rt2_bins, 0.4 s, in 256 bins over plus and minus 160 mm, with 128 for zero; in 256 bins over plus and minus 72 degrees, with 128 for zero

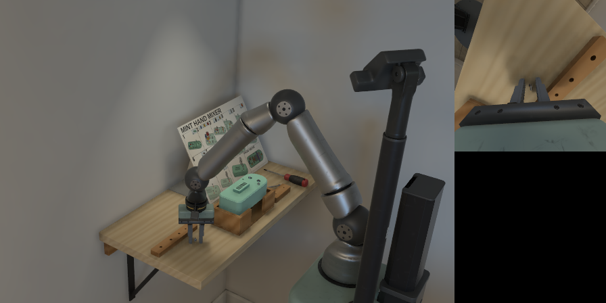R 509 113 13, 0 0 -100, 78 62 0, 22. Base. Camera -376 1331 1080, 48 -75 -44, -83 -55 4

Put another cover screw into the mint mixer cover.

0 128 128 128 128 128 128 255 128 128 128
